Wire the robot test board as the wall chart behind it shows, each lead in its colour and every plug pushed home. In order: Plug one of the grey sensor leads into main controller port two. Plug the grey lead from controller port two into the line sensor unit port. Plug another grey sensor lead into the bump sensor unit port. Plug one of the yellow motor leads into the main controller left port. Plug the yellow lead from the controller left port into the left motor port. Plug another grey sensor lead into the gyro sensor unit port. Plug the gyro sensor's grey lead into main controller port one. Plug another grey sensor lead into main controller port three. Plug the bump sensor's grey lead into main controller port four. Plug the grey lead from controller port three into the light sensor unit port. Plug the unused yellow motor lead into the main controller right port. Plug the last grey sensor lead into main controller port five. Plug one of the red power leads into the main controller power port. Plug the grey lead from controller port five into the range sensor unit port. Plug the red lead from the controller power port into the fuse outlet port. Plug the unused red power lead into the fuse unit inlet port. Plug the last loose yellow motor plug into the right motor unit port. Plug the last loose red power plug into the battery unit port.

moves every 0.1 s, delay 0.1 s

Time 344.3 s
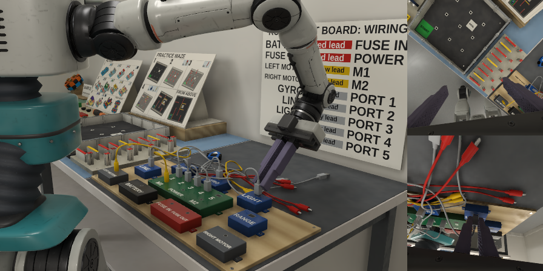C515 R529582441444570456562500422013e531487425 L410514540500600500600500497128e342459512

hold
hold
hold
R500507500
R500502500
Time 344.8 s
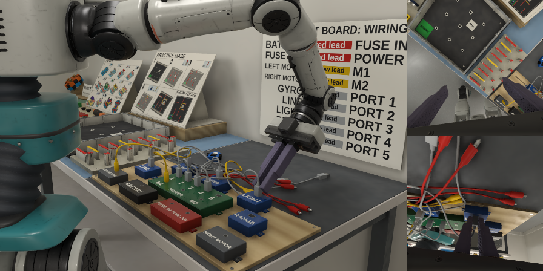C515 R529583441443569455562500422013e532489426 L410515540500600500600500497128e342459512

R500500500
R500498500
hold
hold
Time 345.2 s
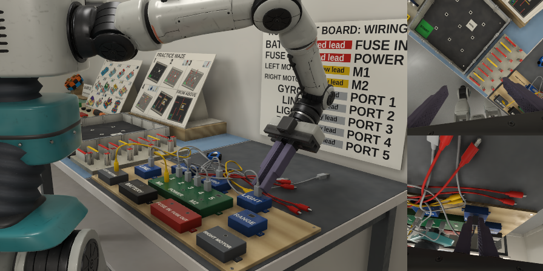C515 R529583441445571456562500422013e531487425 L410515540500600500600500497128e342459512

R500500500
R500501500499500500510
R500501500499500500508
hold
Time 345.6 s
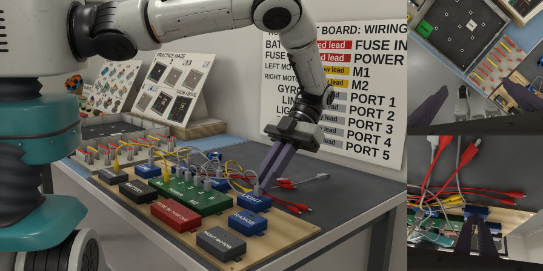C515 R529583441445571456562500422013e531487425 L410514540500600500600500497128e342459512

hold
hold
hold
R501500501
R503497502
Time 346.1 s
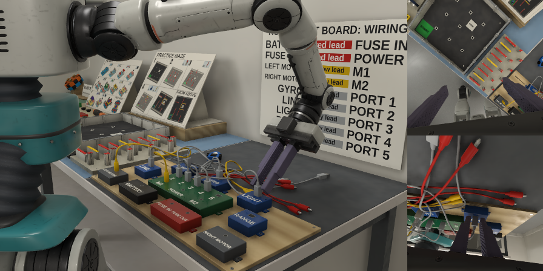C515 R529583441445571455562499422021e531487425 L410514540500600500600500497128e342459512

R506493505
R511486509
R515481513500501500497
R514483512497504497500
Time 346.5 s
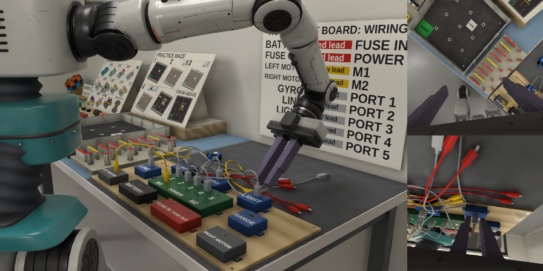C515 R532579444445571455562499422021e531488426 L410514540500600500600500497128e342459512

R510488510493508494500
R504494507487515490500
R498500504482521486495
R495503503478526482500e500502500
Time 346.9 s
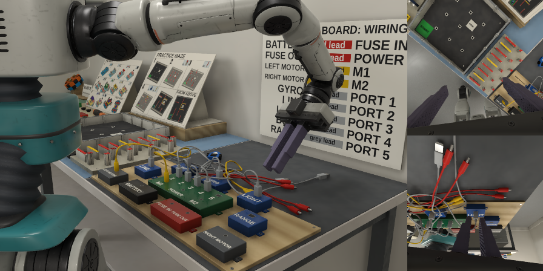C515 R537574448445571455550485415018e532489428 L410514540500600500600500497128e342459512

R494504503476530479497
R494504503475532478500
R494504503474532477500
R494504503474532477500
